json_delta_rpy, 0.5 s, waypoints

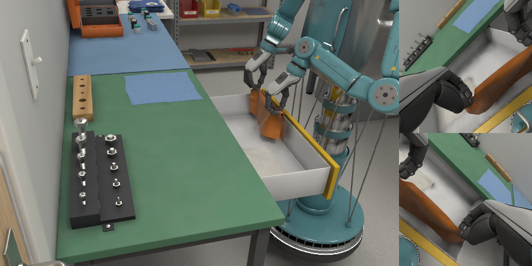R 305 -95 831, -20 0 -98, 98 0 -20, 0, tips 15 42 123, 21 55 125, 4 53 124. L 306 91 831, -20 0 -98, -98 0 20, 0, tips 15 -40 123, 21 -54 124, 5 -56 124. Base. Camera 870 1096 1430, -24 -81 -53, -97 26 4

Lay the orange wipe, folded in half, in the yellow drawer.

{"right": {"position": {"x": 0.0, "y": -0.1, "z": -13.7}, "thumb": {"thumb_x": 1.4, "thumb_y": 7.6, "thumb_z": -2.8}, "index": {"index_x": -0.7, "index_y": -7.3, "index_z": -2.8}, "middle": {"middle_x": 0.1, "middle_y": -0.9, "middle_z": -0.4}}, "left": {"position": {"x": 0.1, "y": -0.2, "z": -12.4}, "rotation": {"roll": -0.1, "pitch": 0.0, "yaw": 0.0}, "thumb": {"thumb_x": 1.1, "thumb_y": -7.0, "thumb_z": -2.4}, "index": {"index_x": -0.4, "index_y": 5.2, "index_z": -1.9}, "middle": {"middle_x": 0.0, "middle_y": 0.6, "middle_z": -0.7}}, "base": {"forward": 0.0, "left": 0.1, "turn_left": 0.0}}
